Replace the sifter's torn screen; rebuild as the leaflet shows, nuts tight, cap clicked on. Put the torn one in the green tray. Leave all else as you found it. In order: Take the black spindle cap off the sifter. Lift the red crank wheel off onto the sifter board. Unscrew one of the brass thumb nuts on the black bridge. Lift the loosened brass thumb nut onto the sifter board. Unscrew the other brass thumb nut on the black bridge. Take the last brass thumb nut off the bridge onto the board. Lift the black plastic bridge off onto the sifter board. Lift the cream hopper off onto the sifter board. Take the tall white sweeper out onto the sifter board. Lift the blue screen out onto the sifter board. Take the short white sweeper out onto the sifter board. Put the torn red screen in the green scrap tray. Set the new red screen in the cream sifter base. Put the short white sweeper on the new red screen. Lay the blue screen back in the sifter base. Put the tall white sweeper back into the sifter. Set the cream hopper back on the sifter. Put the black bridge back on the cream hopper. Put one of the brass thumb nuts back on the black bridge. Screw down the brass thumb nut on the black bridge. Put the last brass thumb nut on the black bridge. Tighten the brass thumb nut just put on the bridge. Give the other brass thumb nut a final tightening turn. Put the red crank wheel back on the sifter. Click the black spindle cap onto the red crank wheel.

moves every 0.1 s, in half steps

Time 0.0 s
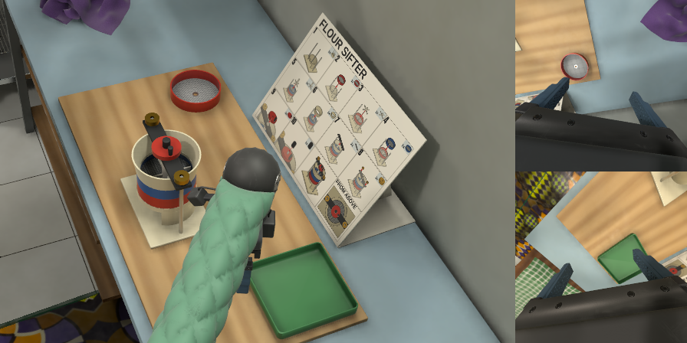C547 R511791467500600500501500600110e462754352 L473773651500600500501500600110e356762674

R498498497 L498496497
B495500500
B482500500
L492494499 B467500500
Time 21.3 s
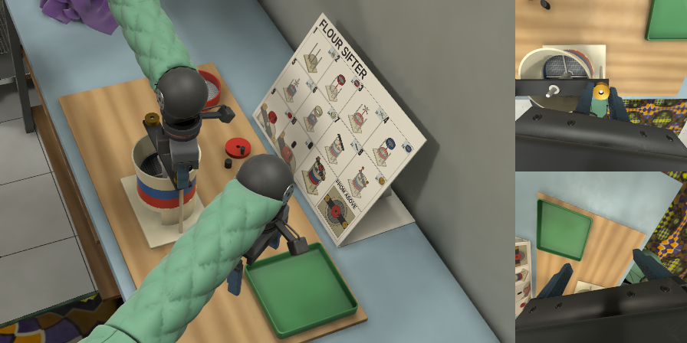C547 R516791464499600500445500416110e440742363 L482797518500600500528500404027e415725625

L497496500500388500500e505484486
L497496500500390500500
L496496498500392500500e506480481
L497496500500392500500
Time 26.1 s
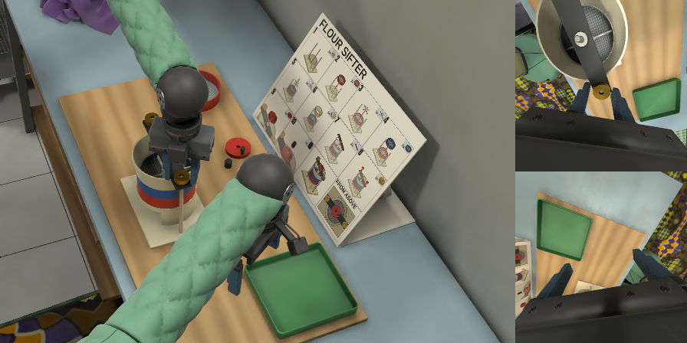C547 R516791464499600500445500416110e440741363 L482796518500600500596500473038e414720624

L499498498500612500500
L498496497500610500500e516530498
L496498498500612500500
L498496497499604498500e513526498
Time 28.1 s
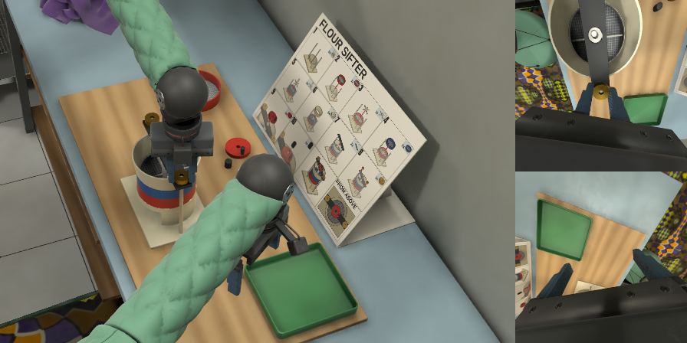C547 R516791464499600500445500416110e440742363 L482796518500600500598500519027e414718623

L496496498500388500500e504476479
L496496498500388500500
L496496498500390500500e504478479
L496496498500390500500e503474478
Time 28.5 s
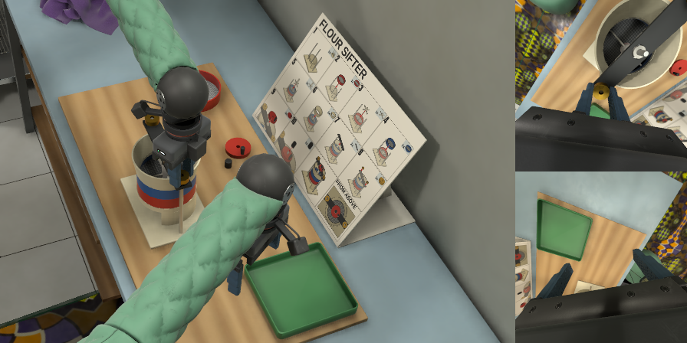C547 R516791464499600500445500416110e440742363 L482796518500600500551500586027e412712620

L496496498500388500500e502472476
L496496498500388500500e502472476
L496496498500388500500e502470473
L496496498500390500500
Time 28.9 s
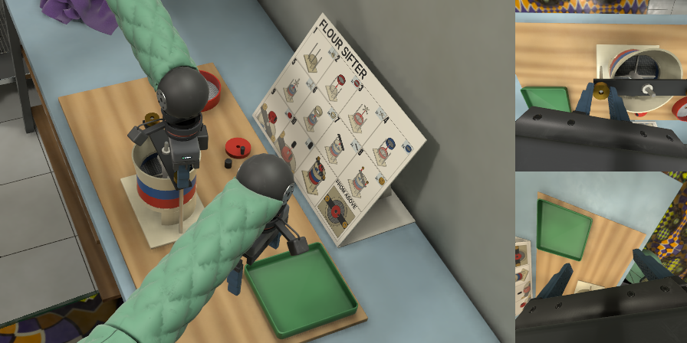C547 R516791464499600500445500416110e440742363 L482796518500600500470500595027e410704616

L496496498500388500500e502468469
L496496498500390500500
L496496498500390500500e501464464
L496496498500390500500
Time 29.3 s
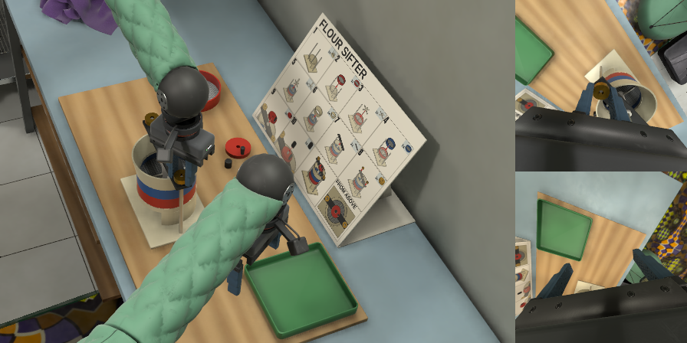C547 R516791464499600500445500416110e440742363 L482796518500600500414500552027e408695611

L496496498500386500500e499458456
L496496498500394500500
L496496498500436500500
L496496498500476500500
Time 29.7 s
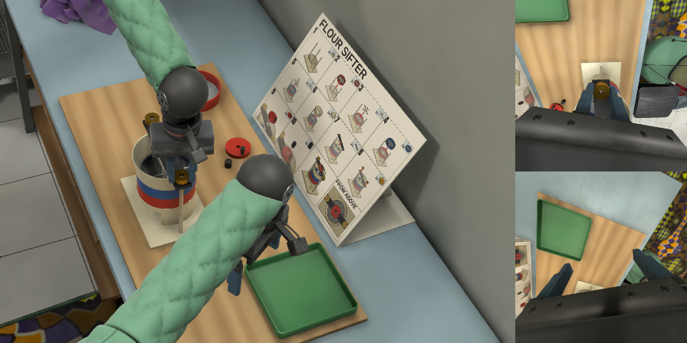C547 R516791464499600500445500416110e440742363 L482796518500600500401500483027e405686605

hold
hold
L497496500500502500511
hold
hold
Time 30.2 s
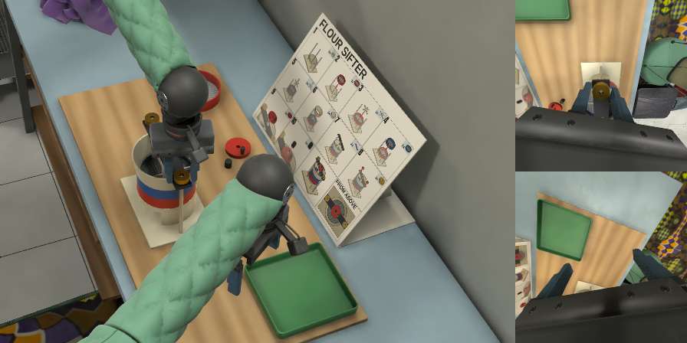C547 R516791464499600500445500416110e440741363 L482796518500600499402500482038e405686605

hold
L499498498500508500500
L498498497500544500500e529556526
L497498500500584500500
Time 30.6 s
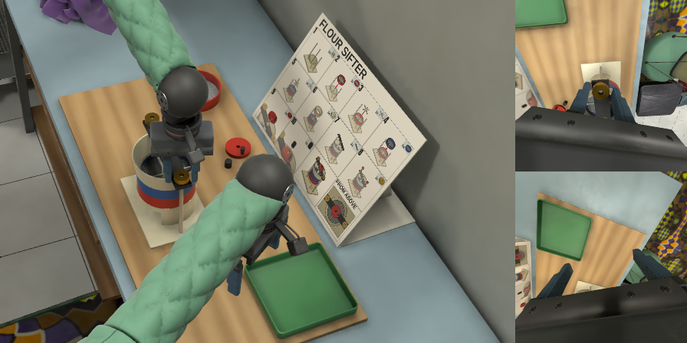C547 R516791464499600500445500416110e440742363 L482796518500600500400500497038e406690608

L500498503500604500500
L497496500500608500500e528554521
L496496498500612500500
L496496495500612500500e524548512
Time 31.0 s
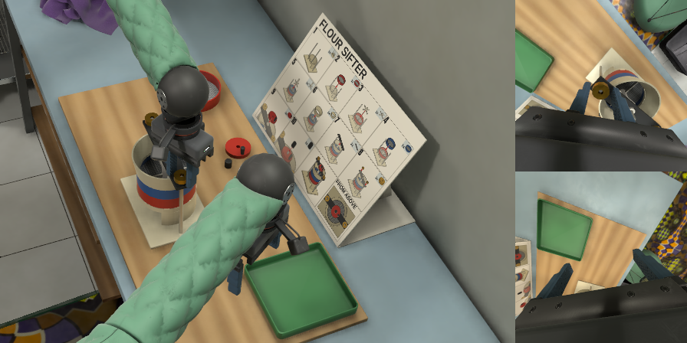C547 R516791464499600500445500416110e440741363 L482796518500600500428500569038e410702615

L499498498500614500500
L499498498500612500500e522544509
L497498500500610500500
L496496498500610500500e522540506
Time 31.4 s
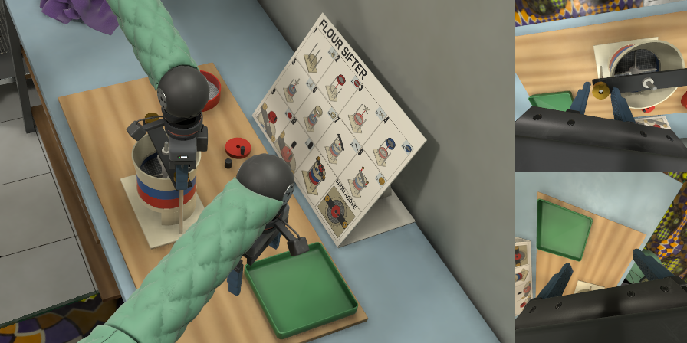C547 R516791464499600500445500416110e440742363 L482796518499600500504500600038e412710619

L496498498500610500500e519538506
L498498497500612500500e520538503
L499498498500612500500e518536501
L499496498500614500500
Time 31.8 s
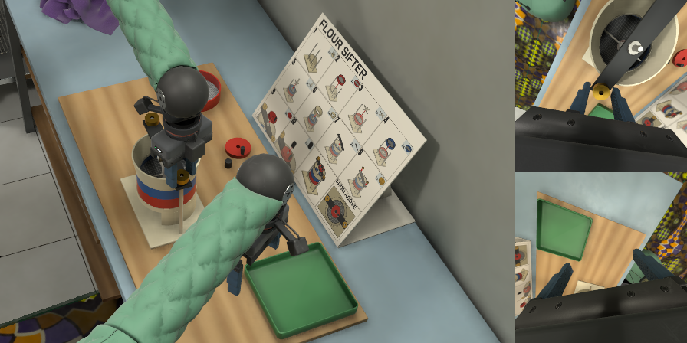C547 R516791464499600500445500416110e440742363 L482796518499600500576500565038e413717622

L498496497500612500500e518536501
L498498497500612500500
L499496498500610500500e516532501
L497498500500612500500e514528499
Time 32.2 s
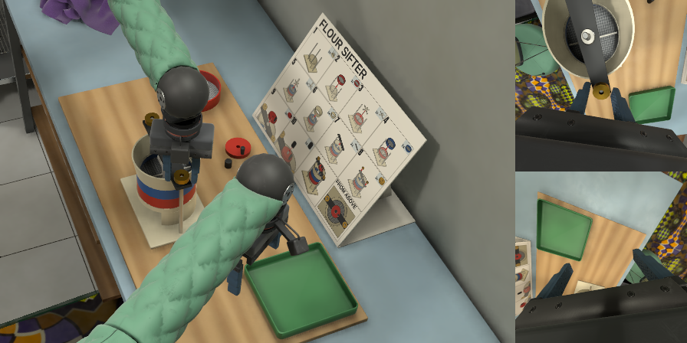C547 R516791464499600500445500416110e440742363 L482796518499600500599501485038e415723624

L496498498499610498500
L496498498500610500500e516532498
L499496498500612500500
L499496496500608500500e513526498
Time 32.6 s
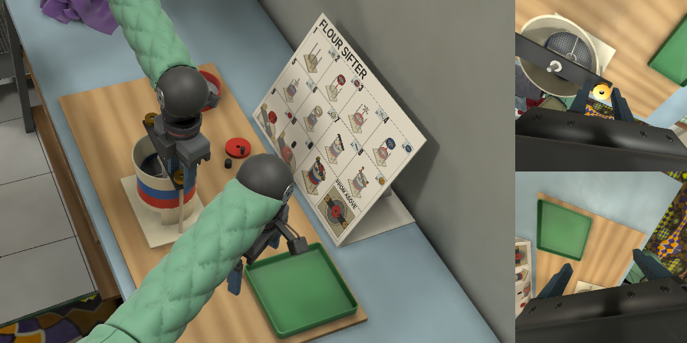C547 R516791464499600500445500416110e440741363 L482796518500600500555500417038e416728626

L499498498500568500500
L498496497502526499500
hold
L496496498499500498462
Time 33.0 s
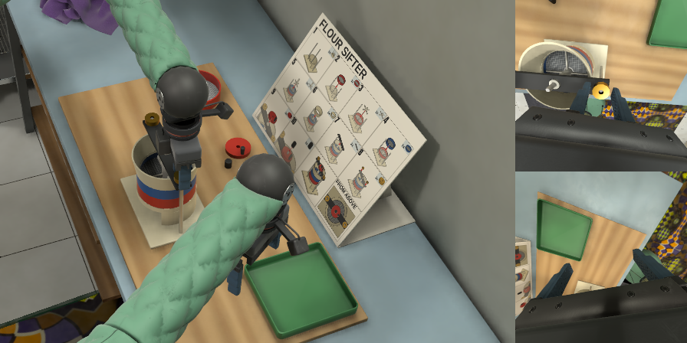C547 R516791464499600500445500416110e440742363 L482796518500600501527501404038e416730626

L497498500
hold
hold
L499498498500494500500
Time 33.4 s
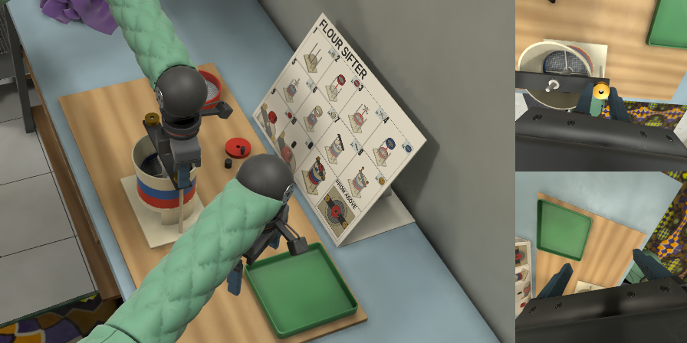C547 R516791464499600500445500416110e440742363 L482796518500600500527500404028e416730626

L499498498500458500500e509496488
L499498498500414500500
L497498500501392502500e506484485
L497498500501390502500
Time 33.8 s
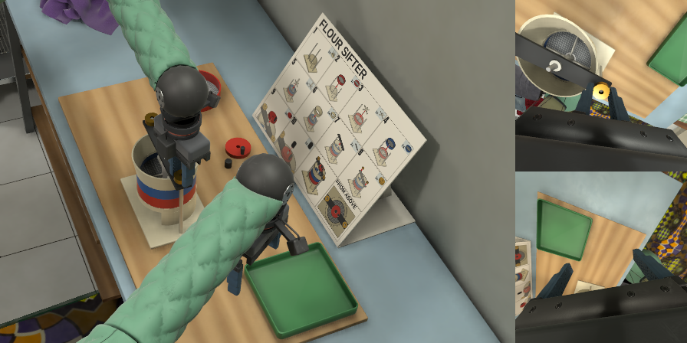C547 R516791464499600500445500416110e440742363 L482796518500600500571500430027e416727625

L497498500501386502500e505480484
L497498500501388502500
L497498500501386502500e506478481
L497498500501388502500
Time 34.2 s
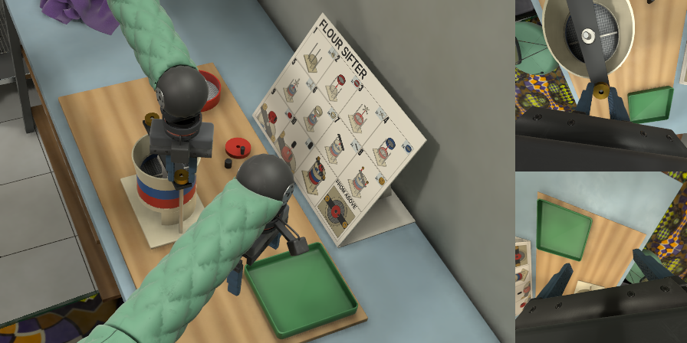C547 R516791464499600500445500416110e440742363 L482796518500600500600500508027e414721624

L497498500501390502500e506478481
L497498500500388500500
L497498500500388500500e504478479
L497498500501388502500
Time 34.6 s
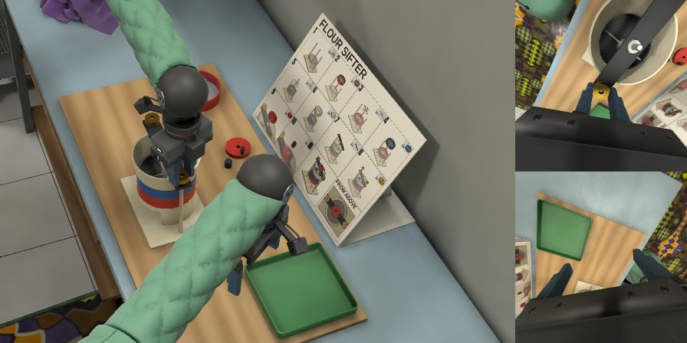C547 R516791464499600500445500416110e440742363 L483796518500600500562500579027e413715622

L496498498500388500500e503474478
L496498498500388500500e503472478
L496498498500388500500e504472475
L496498498500386500500e504472475
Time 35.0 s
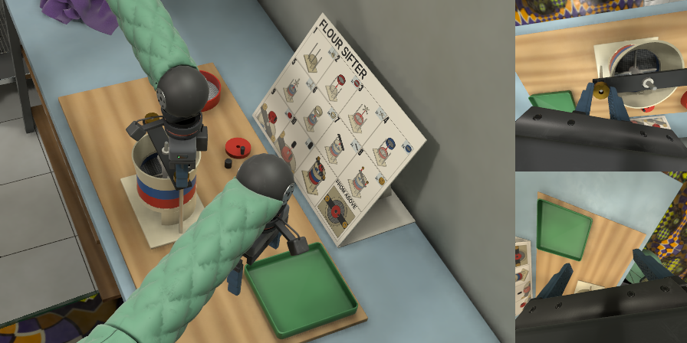C547 R516791464499600500445500416110e440742363 L483796518500600500483500599027e411708618

L496498498500388500500e502470473
L496498498500386500500
L496498498500388500500e502468469
L496498498500390500500
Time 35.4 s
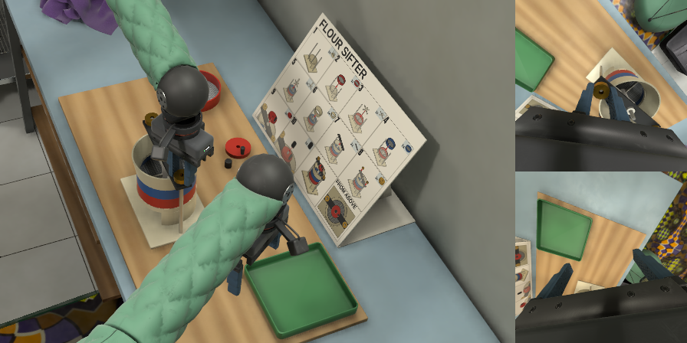C547 R516791464499600500445500416110e440742363 L483796518500600500415500553027e409700614

L496498498500390500500e501464462
L496498498500394500500
L496498498500428500500
L496498498500472500500
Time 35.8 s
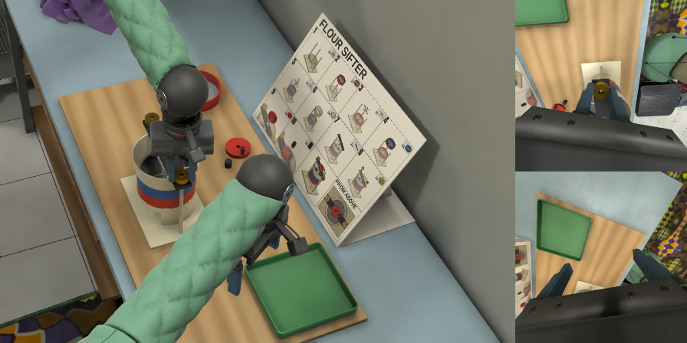C547 R516791464499600500445500416110e440742363 L482796518500600500401500485027e407692609

hold
hold
L496498498500502500511
hold
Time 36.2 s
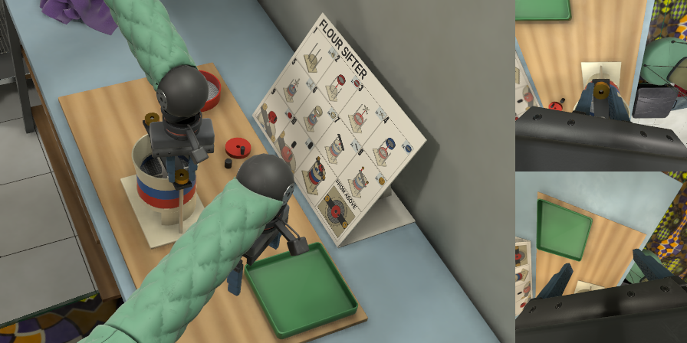C547 R516791464499600500445500416110e440742363 L482796518500600500402500482027e407691609

hold
hold
L499496498500506500500
L499496498500542500500e520522500
